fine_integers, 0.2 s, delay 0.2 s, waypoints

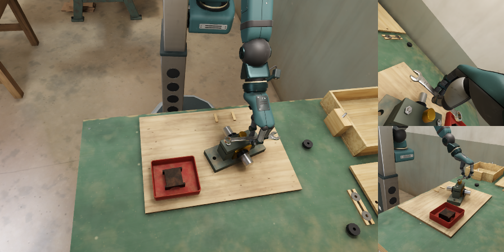R 136 -616 157, -4 -16 -99, 18 -97 15, 8, tips 15 32 124, 21 55 125, 5 55 125. Base. Camera -103 -972 725, 7 57 -82, 100 -3 7
13560,-61584,15666,29678,2610,-833,791,1547,3211,12417,2141,5522,12514,509,5480,12534,0,0,0

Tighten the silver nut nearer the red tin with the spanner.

3608,-62135,15221,30329,1580,-1998,0,1868,5339,11696,1975,4260,11969,506,4710,12158,52,0,-4
